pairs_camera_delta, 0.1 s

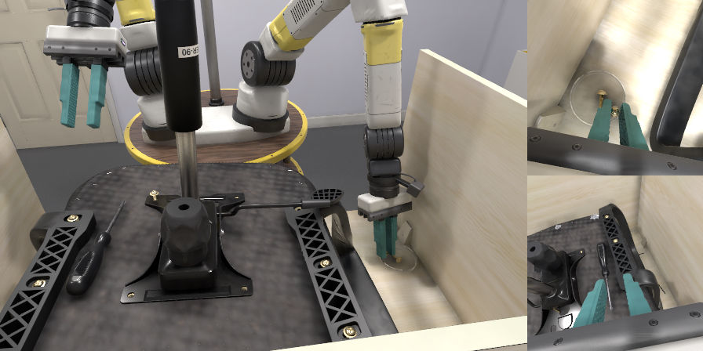R -287 -89 562, -2 99 -12, -100 -3 -2, 28. L 284 174 832, 12 95 29, -94 21 -28, 14. Camera 645, -2 -83 -56

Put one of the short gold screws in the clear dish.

R: position x=+0 y=+0 z=+0 | L: position x=+0 y=+0 z=+0 grip=+15
